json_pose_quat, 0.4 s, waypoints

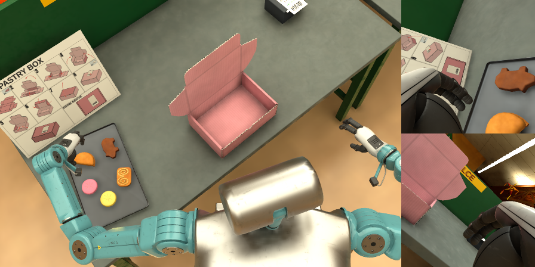R 447 -298 130, 46 33 -82, 67 47 57, 60, tips 15 9 124, 21 84 125, 5 84 125. L 413 627 97, 3 10 -99, -99 17 -1, 62, tips 15 -8 124, 21 -85 125, 4 -85 125. Base. Camera -154 96 1527, 40 6 -91, 1 -100 -6
{"right": {"position": [0.447, -0.298, 0.130], "rotation": [0.136, 0.440, 0.847, 0.266], "gripper": 0.060, "thumb": [0.015, 0.009, 0.124], "index": [0.021, 0.084, 0.125], "middle": [0.005, 0.084, 0.125]}, "left": {"position": [0.413, 0.627, 0.097], "rotation": [0.042, -0.643, 0.764, 0.027], "gripper": 0.062, "thumb": [0.015, -0.008, 0.124], "index": [0.021, -0.085, 0.125], "middle": [0.004, -0.085, 0.125]}, "base": [0.000, 0.000, 0.000]}

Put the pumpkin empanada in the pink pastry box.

{"left": {"position": [0.423, 0.623, 0.063], "rotation": [0.040, -0.646, 0.761, 0.035], "gripper": 0.074, "thumb": [0.015, -0.002, 0.124], "index": [0.021, -0.091, 0.125], "middle": [0.004, -0.091, 0.125]}}
